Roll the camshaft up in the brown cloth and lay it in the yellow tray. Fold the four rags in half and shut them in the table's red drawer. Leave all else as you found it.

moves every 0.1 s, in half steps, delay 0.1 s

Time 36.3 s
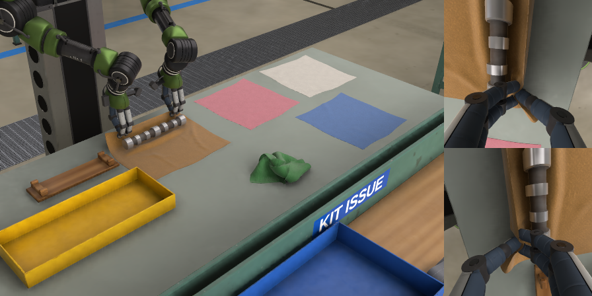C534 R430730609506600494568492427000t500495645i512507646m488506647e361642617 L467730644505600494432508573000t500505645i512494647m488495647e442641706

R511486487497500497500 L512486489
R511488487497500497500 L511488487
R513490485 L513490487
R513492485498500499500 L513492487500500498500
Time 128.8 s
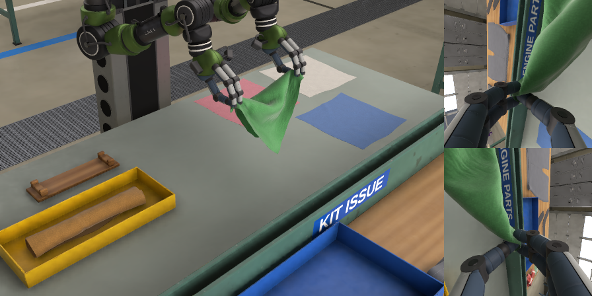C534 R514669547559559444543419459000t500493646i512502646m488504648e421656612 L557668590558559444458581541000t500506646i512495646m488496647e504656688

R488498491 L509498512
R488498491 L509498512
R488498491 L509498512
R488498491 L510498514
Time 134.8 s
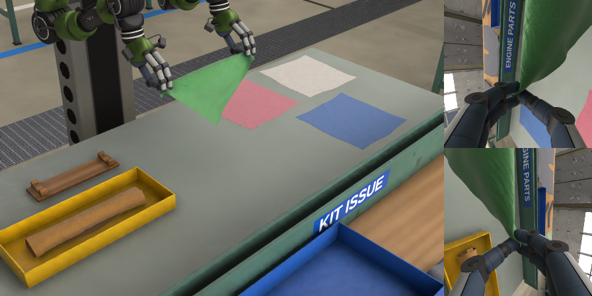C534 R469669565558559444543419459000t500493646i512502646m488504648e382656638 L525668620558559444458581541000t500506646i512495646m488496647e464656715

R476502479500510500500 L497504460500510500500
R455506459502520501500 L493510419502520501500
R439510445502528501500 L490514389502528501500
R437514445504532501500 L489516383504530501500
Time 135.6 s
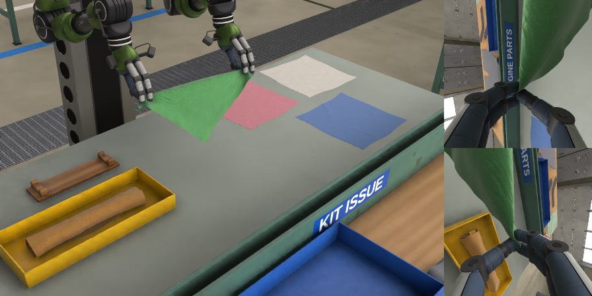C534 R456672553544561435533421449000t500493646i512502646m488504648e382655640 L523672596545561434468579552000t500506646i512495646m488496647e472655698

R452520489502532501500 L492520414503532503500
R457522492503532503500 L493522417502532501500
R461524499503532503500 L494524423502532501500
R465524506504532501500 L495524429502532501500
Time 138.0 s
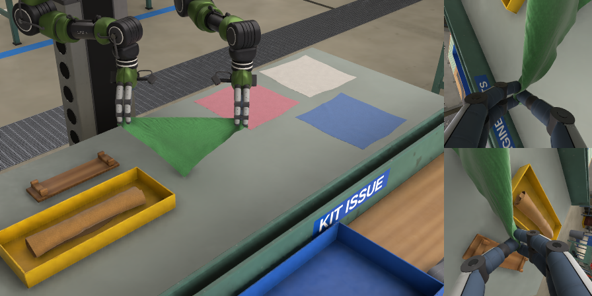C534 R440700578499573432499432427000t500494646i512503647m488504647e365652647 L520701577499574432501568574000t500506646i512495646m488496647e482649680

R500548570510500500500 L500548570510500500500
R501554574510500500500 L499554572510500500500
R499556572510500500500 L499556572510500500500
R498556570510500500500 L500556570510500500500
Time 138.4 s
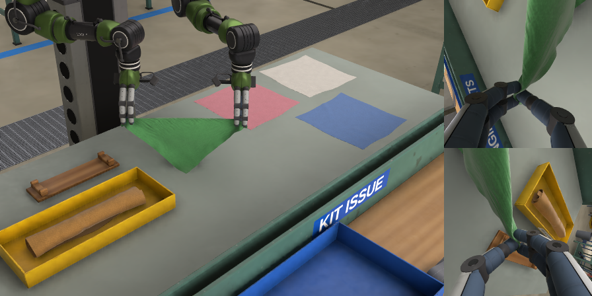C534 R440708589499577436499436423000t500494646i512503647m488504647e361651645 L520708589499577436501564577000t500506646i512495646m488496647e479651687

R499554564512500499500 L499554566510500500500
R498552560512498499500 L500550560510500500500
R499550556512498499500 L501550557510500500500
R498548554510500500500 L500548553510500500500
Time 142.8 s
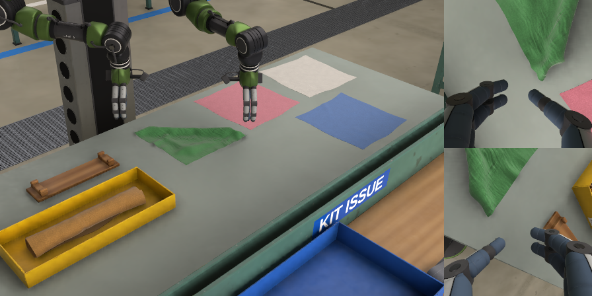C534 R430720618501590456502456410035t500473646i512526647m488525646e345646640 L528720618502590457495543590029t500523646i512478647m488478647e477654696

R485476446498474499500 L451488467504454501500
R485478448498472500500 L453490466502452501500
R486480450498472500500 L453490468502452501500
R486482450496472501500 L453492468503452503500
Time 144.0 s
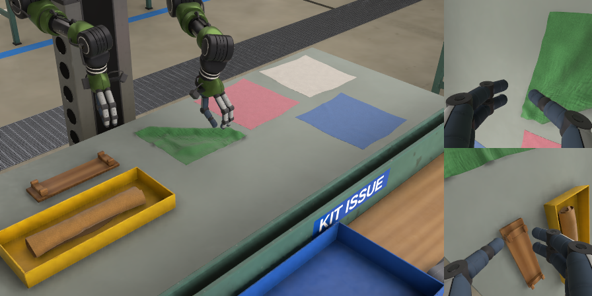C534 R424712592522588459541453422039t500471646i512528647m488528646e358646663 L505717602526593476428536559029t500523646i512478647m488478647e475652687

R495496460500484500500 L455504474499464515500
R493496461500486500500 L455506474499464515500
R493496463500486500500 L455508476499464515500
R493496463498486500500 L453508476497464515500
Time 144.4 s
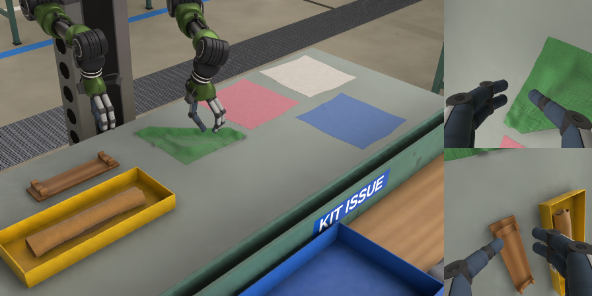C534 R423711586526588461548453426039t500471646i512528647m488528646e365648664 L497718597523595481414529543029t500523646i512478647m488478647e475651683

R496498464498484500500 L453510476497464515500
R496498464498484500500 L453512476497464515500
R496498466500484500500 L453514476499464515500
R496496466500486500500 L454516478499464515500
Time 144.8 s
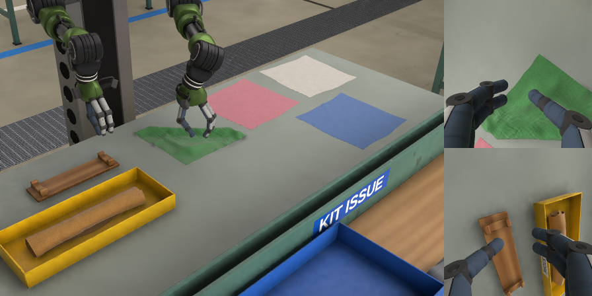C534 R422711579530588463555453431039t500471646i512528647m488528646e370650662 L489720593519597485405522523029t500523646i512478647m488478647e474650680

R498498467500486500500 L454516478499464515500
R497498470500486500500 L458516479497466515500
R497498478 L470512487498476511500
R498498490 L484506494
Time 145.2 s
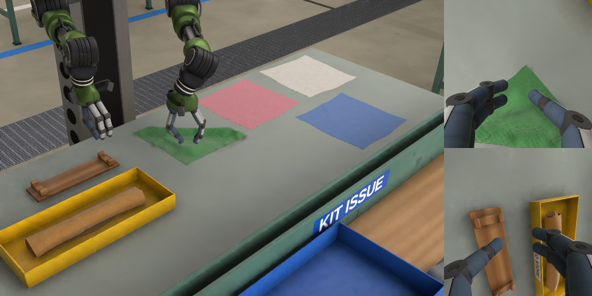C534 R422711574533588466560453436039t500471646i512528647m488528646e375651659 L482723589514598488401514504029t500523646i512478647m488478647e473649678

hold
hold
hold
hold
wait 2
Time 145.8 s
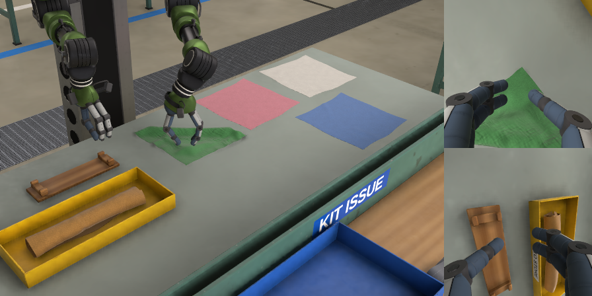C534 R422711573533588466561453436039t500471646i512528647m488528646e376652658 L481724588512599488401513500029t500523646i512478647m488478647e473649678

R501498504
L500498502
hold
R500500502500498500500
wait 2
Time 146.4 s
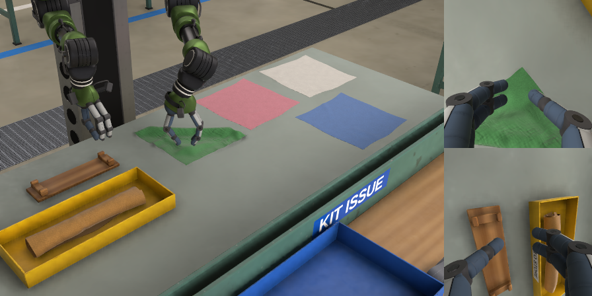C534 R422711573533588466561453436039t500471646i512528647m488528646e376652658 L481724588513599488401513500029t500523646i512478647m488478647e473649678

L500512500503500503500
L501524498506500507500
L503532495508500508500
L502532493509500510500
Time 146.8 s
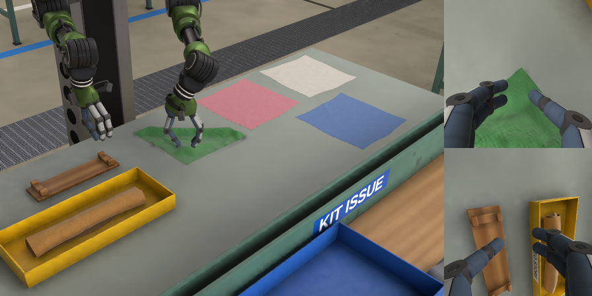C534 R422711573533588467561453437039t500471646i512528647m488528646e376652658 L481726588510599490401511501029t500523646i512478647m488478647e474648676

L501530494509500510500
L501528496509500510500
L500524500508500508500
L500520502506500507500
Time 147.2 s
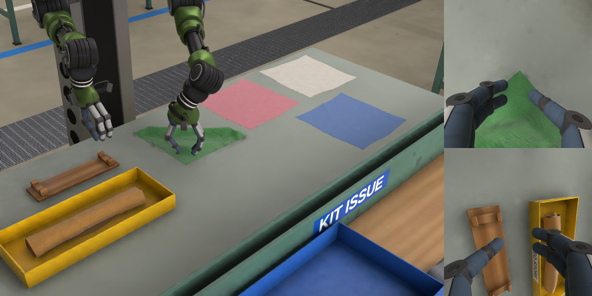C534 R422711573533588467561453437039t500471646i512528647m488528646e376652658 L481731587505600495400506501029t500523646i512478647m488478647e476645669

L500518500503498505500
L500518500503500505500
L500516500503500505500
L500512502
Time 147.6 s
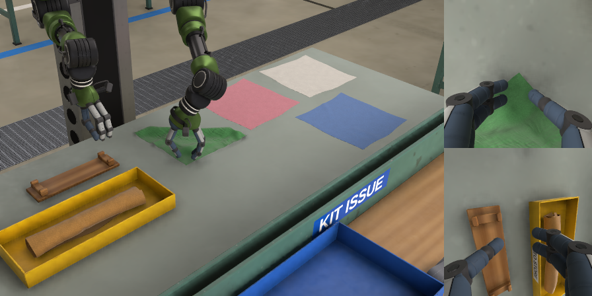C534 R422711573533588467561453437039t500471646i512528647m488528646e376652658 L481735587501600498400501501029t500523646i512478647m488478647e478642664

L500506502502500501500
hold
hold
hold
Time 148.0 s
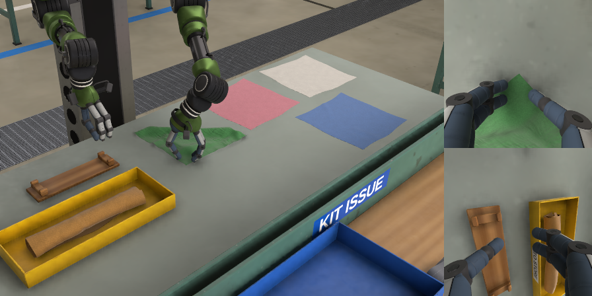C534 R422711573533588467561453437039t500471646i512528647m488528646e376652658 L481736587500600500400500501029t500523646i512478647m488478647e479640661

hold
L500502502
L500504502
L500504502
L499504502
L499506502
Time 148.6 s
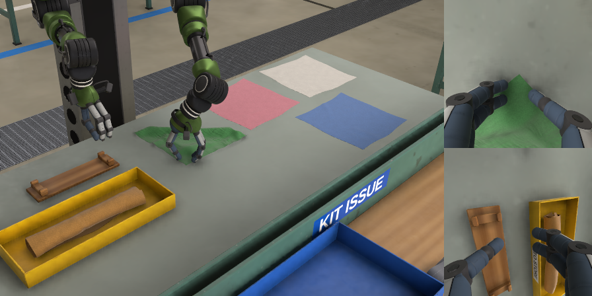C534 R422711573533588467561453437039t500471646i512528647m488528646e376652658 L481737587500600500400500501029t500523646i512478647m488478647e479639660

hold
R500498502 L499504504
L501502504500500500500
Lt500501500
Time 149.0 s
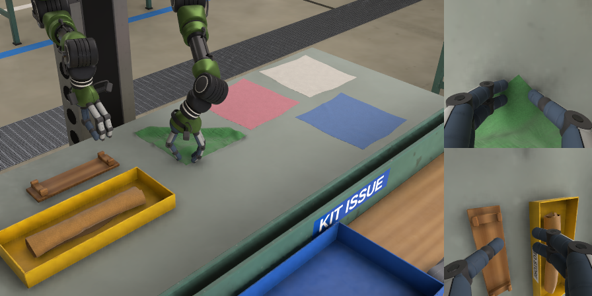C534 R422711573533588467561453437039t500471646i512528647m488528646e376652658 L481737586500600500400500501028t500523646i512478647m488478646e480639659

hold
Lm500499500
L499502504
hold
Lm500499501
Lt500495500i500505500m500504500
hold
L499504504i500505500m500505500
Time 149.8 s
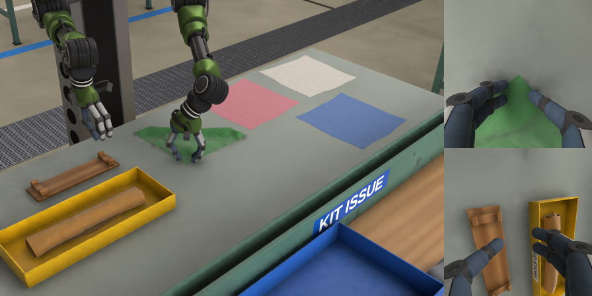C534 R422711573533588467561453437039t500471646i512528647m488528646e376652658 L481737586500600500400500501028t500523645i512478647m488479646e480639659

Lt500496500i500505500m500504500
Lt500496500i500505500m500504500
Lt500496501i500505500m500504501
Lt500496501i500505500m500504501
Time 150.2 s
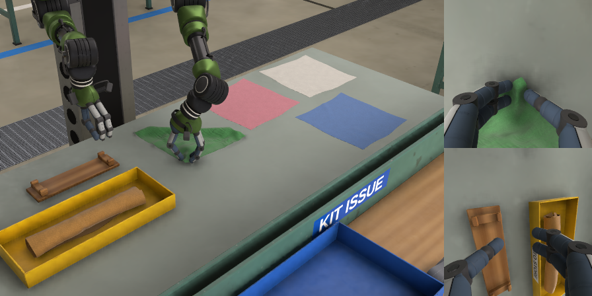C534 R422711573533588467561453437039t500471646i512528647m488528646e376652658 L481737586500600500400500501015t500516645i512485647m488485646e480639659

Lt500496500i500505500m500504500
Lt500495500i500505500m500505500
Lt500495500i500505500m500505500
Li500505500
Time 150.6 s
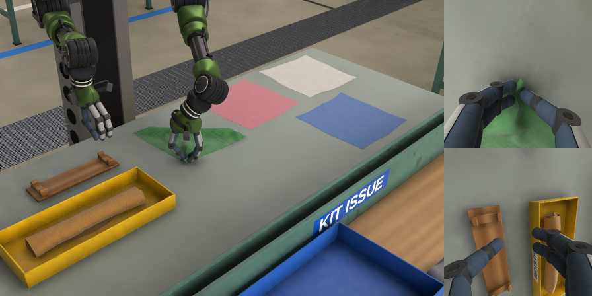C534 R422711573533588467561453437039t500471646i512528647m488528646e376652658 L481737586500600500400500501004t500511645i512490647m488490646e480639659

Lt500496501i500505500m500504501
Lt500496500i500506499m500504500
Lt500499500i500506499m500505500
Lt500500499i500506499m500506499
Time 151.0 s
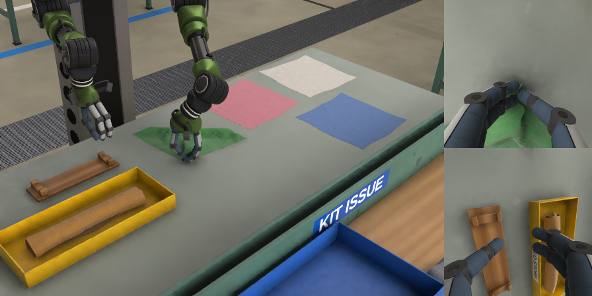C534 R422711573533588467561453437039t500471646i512528647m488528646e376652658 L481737586500600500400500501000t500507646i512494648m488494647e480639659

L499504504t500487494i500511495m500510496
Lt500475486i500519489m500518490
Lt500466477i500526483m500524484
Lm500524485
Lt500469479i500525485
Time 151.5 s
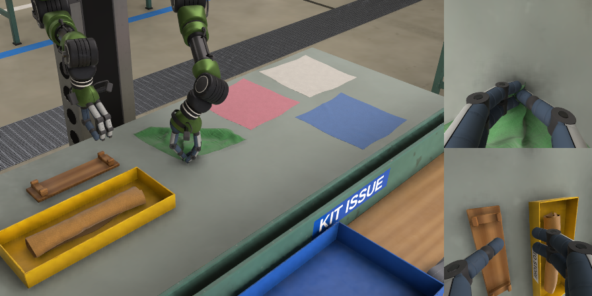C534 R422711573533588467561453437039t500471646i512528647m488528646e376652658 L481737586500600500400500501000t500506645i512497647m488496646e480639659

hold
hold
L499504504
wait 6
L499502504
hold
hold
hold
L498492507497502497500
L496482511495504495500
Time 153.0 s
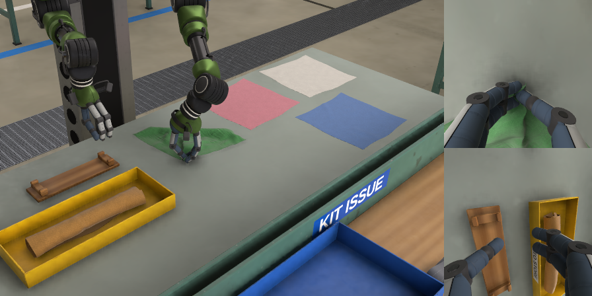C534 R422711573533588467561453437039t500471646i512528647m488528646e376652658 L481737586500600500400500501000t500506645i512497646m488497646e480639659

L495472515494506491500
L496464519492506492500
L495462522491506490500
L496460526491506490500
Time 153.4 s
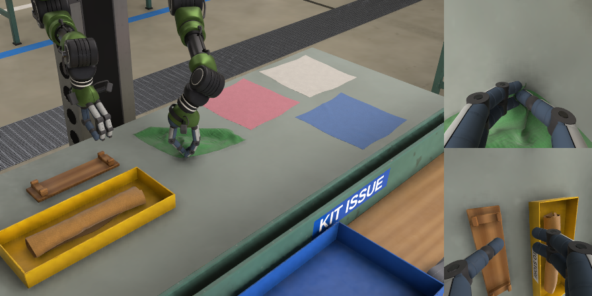C534 R422711573533588467561453437039t500471646i512528647m488528646e376652658 L481733588504600496400504504000t500506645i512497646m488497646e477644667

L494458528491508490500
L496454534491510488500
L497450540490510486500
L497448548488510484500
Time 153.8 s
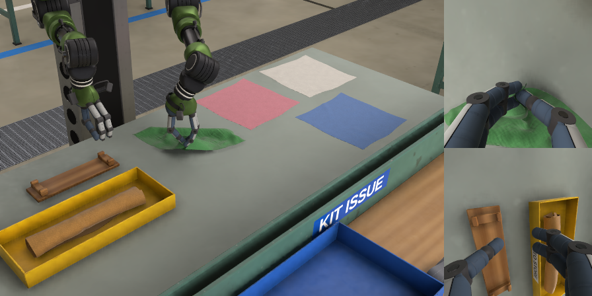C534 R422711573533588467561453437039t500471646i512528647m488528646e376652658 L480727592509599491401510508000t500506645i512497646m488497646e474649678

L499446556488510484500
L500446562488510486500
L500450562490510486500
L501456564490510486500
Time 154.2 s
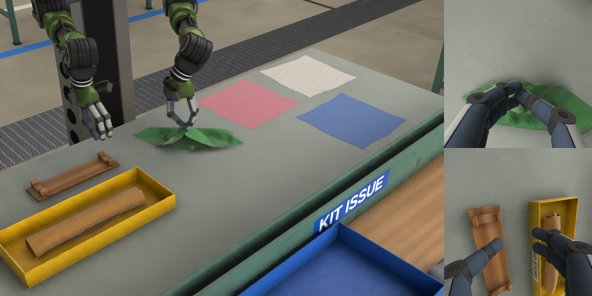C534 R422711573533588467561453437039t500471646i512528647m488528646e376652658 L480717601518597483403520513000t500506645i512497646m488497646e470653691

L499462564492512485500
L499466566493512487500
L497468566495512487500
L498470568495510487500
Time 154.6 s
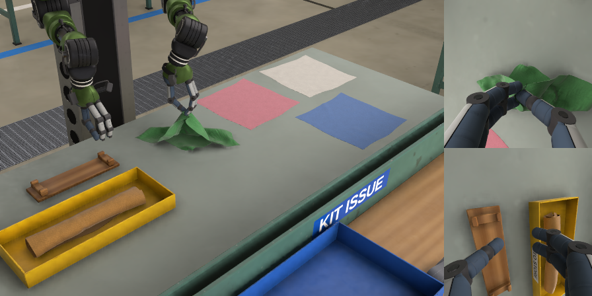C534 R422711573533588467561453437039t500471646i512528647m488528646e376652657 L480710612524594477406528518000t500506645i512498646m488497646e467656704

L498472570495510487500
L501476572495510489500
L499482574495512489500
L501488574495512489500
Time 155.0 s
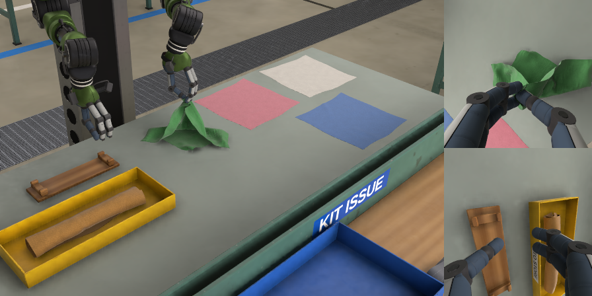C534 R422711573533588467561453437039t500471646i512528647m488528646e376652657 L480706623528592473409535523000t500506645i512498646m488497646e465656717

L499496572498510492500
L501504572501508496500
L501516572506506499500i500523486
L501524572506506501500
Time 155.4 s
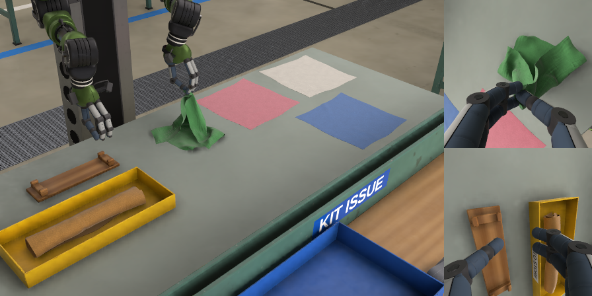C534 R422711573533588467561453437039t500471646i512528647m488528646e376652657 L481705633531590470412539527000t500506645i512498646m488497646e462654730

L501532572507506502500
L500536570507506502500
L500536568507508502500
L499536564507508502500
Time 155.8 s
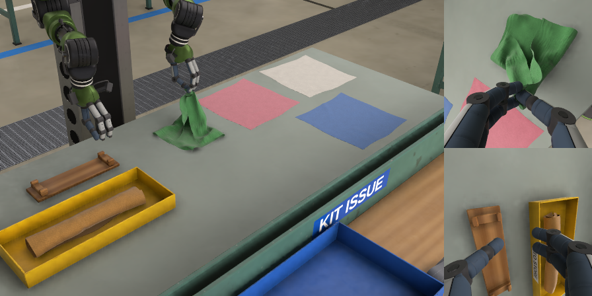C534 R422711573533588467561453437039t500471646i512528647m488528646e376652658 L481711646528592472413537532000t500506645i512498646m488497646e459652739

L500536560507506504500
L501536555508502506500
L499536549508500508500
L499536548508500508500
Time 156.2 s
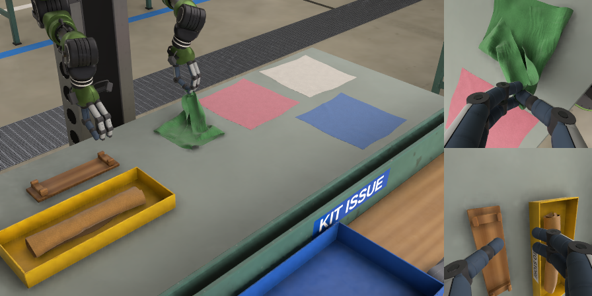C534 R422711573533588467561453437039t500471646i512528647m488528646e376652658 L481717656525594475413533536000t500505645i512498646m488497646e455649744

L501536545508500508500
L501538545510500508500
L502538543510500508500
L502540541510500508500
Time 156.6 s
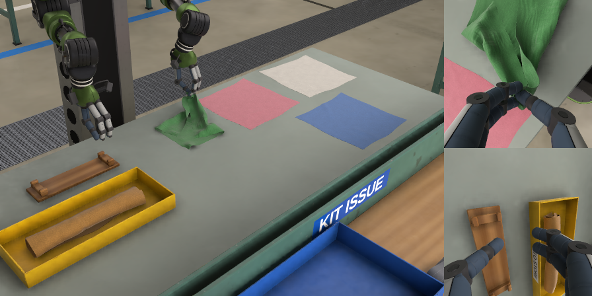C534 R422711573533588467561453437039t500471646i512528647m488528646e376652658 L481723664520596480411527538000t500505645i512498646m488497646e451648746

L501540537508500508500
L500540533508500508500
L499528521
hold
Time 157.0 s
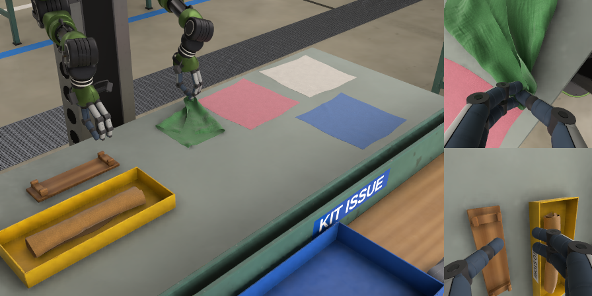C534 R422711573533588467561453437039t500471646i512528647m488528646e376652658 L481730670516598485410521539000t500505644i512498646m488497646e448648744

hold
L500500502
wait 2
L500502500
R500502500e498490500 Le503492495
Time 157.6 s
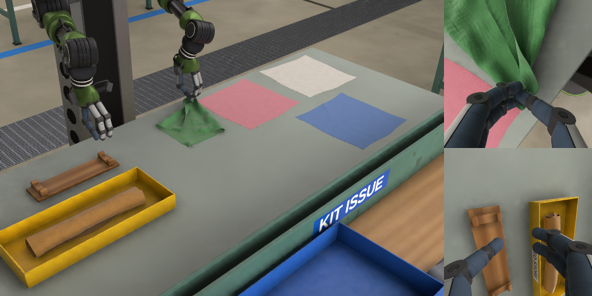C534 R422711573533588467561453437039t500471646i512528647m488528646e376652658 L481731671515598485410520539000t500505644i512498646m488497646e448648744

Re500478500 Le504482493
Re500466498 Le504470491
Re500462498 Le505466488
R499500502e500462498 Le505466488
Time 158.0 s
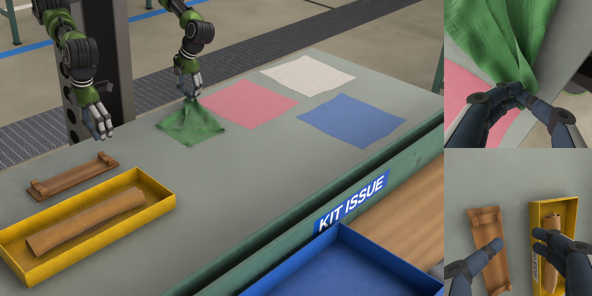C534 R422711573533588467561453437039t500471646i512528647m488528646e376649657 L481731670515598486410520539000t500505644i512498646m488497646e448646743

R499498502e500468498 L500498500e504472491
Re500478500 Le502480493
hold
L499500502
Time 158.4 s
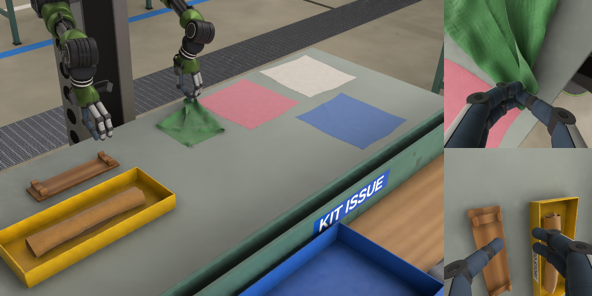C534 R422711573533588467561453437039t500471646i512528647m488528646e376644657 L481731670515598485410520539000t500505644i512498646m488497646e449641741

hold
hold
R527502518500492502500t500505500i500495500m500495500
R555504534501484504500
R577508547501476504500t500505500i500495500
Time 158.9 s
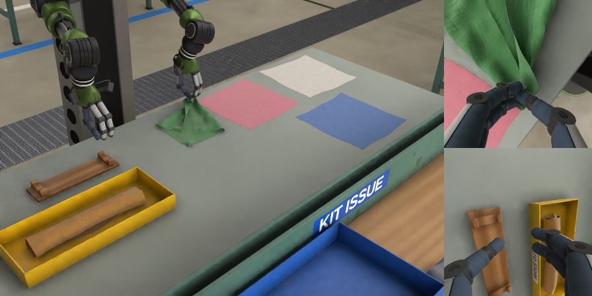C534 R424711574533588467563453438035t500474646i512526647m488525646e376643657 L481731671515598485410520539000t500505644i512498646m488497646e449641741

R582508552503474503500t500504499
R582510552503472503500t500510497i500493498m500493498
R580510551503474503500t500499500i500499500m500499500
R577510547503474503500t500497501
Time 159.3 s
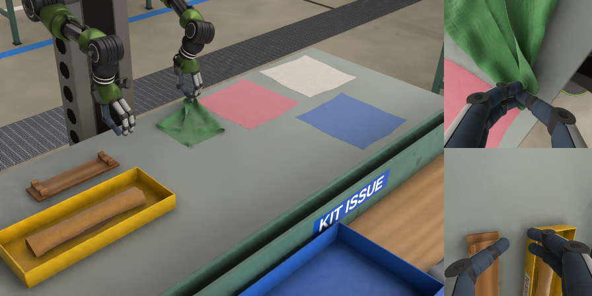C534 R438712583535590473573456447021t500481644i512520646m488520646e372644651 L481731671515598485410520539000t500505644i512498646m488497646e449641741

R573512548503474503500
R570512545503472503500
R565514546503472505500i500501500
R562514543503474505500
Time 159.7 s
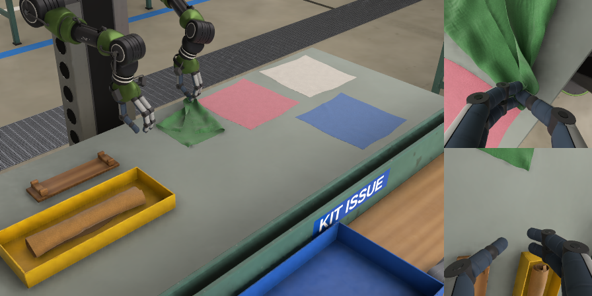C534 R450715591537591480581458458027t500477646i512521647m488522646e373645644 L481731671515598485410520539000t500505644i512498646m488497646e449641741

R559514541504476507500
R559514539504476509500
R559516539504476509500
R556518538503476512500
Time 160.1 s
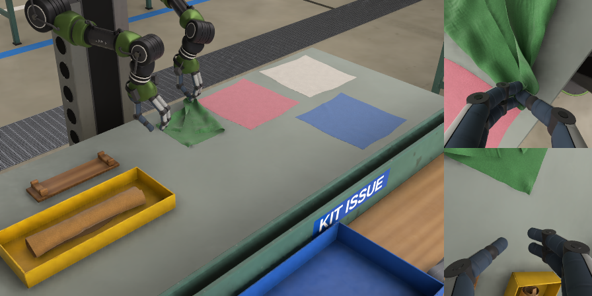C534 R460717598535593486588463470028t500477646i512522647m488522646e379646638 L481731671515598485410520539000t500505644i512498646m488497646e449641741

R554518536502476510500
R552518535503476512500
R548520536504476509500
R545520534503476512500
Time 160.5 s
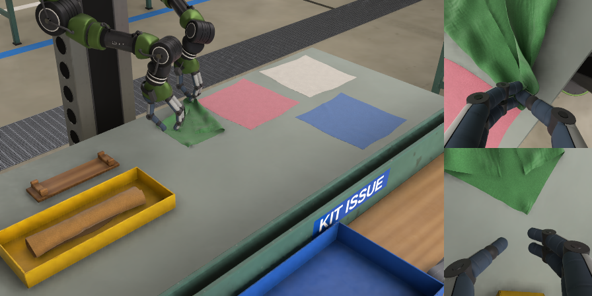C534 R469720604530595492593469481028t500477646i512522647m488522646e388647634 L481731671515598485410520539000t500505644i512498646m488497646e449641741

R543522533502476510500
R540522531502476510500
R538522528502478510500
R525516521502484508500
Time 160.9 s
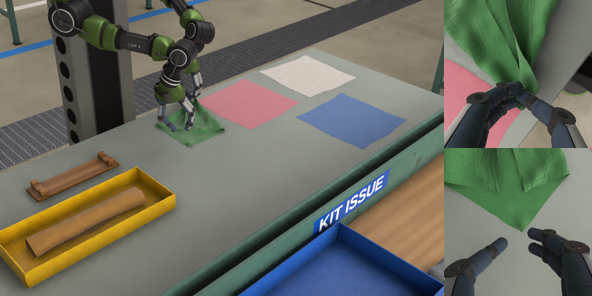C534 R476724609525597497597475494028t500477646i512522647m488522646e397647631 L481731671515598485410520539000t500505644i512498646m488497646e449641741

hold
hold
hold
hold
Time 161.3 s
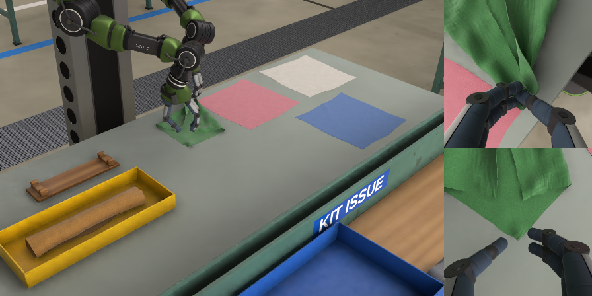C534 R479726611522598499598478499028t500477646i512522647m488522646e402646630 L481731671515598485410520539000t500505644i512498646m488497646e449641741

hold
hold
R498500499
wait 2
R496498499
hold
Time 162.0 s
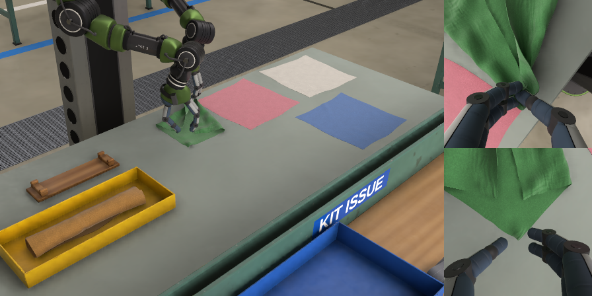C534 R479726611522597499597478499028t500477646i512522647m488522646e402646630 L481731671515598485410520539000t500505644i512498646m488497646e449641741

hold
hold
R504508501501500504500
R509516502502500510500
R511522504501500514500
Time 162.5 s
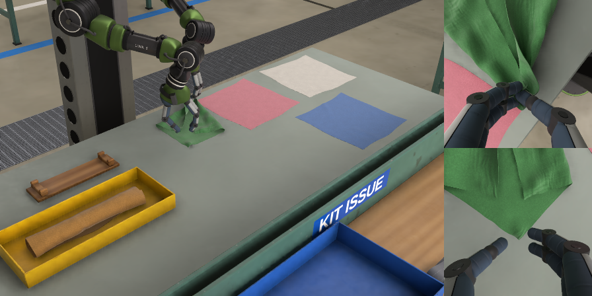C534 R479726611522598499598478499028t500477646i512522647m488522646e402646630 L481731671515598485410520539000t500505644i512498646m488497646e449641741

R511524504502500516500
R509522502500500516500
R509520502502500516500
R507518502501500514500
